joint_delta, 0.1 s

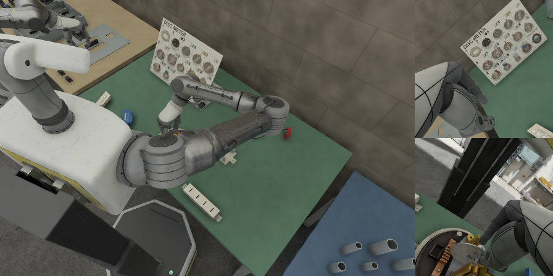R joints 62 44 -75 123 109 -72 -73, 372 -54 139, -7 4 -100, -91 41 8, 4, tips 16 36 134, 17 65 135, 7 47 80, -11 43 71. L joints 67 107 -79 127 93 -34 7, 526 440 314, 0 0 -100, -87 50 0, 12, tips 15 -31 134, 16 -71 135, 7 -47 80, -11 -43 71. Torso joints 870. Base. Camera -122 -430 1044, 49 21 -84, 40 -92 1

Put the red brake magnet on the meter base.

R509519516509521492501509t499493500i500507500m500500500r500500500 L500500500500499500501500t500500500i500500500m500500500r500500500 B500500500
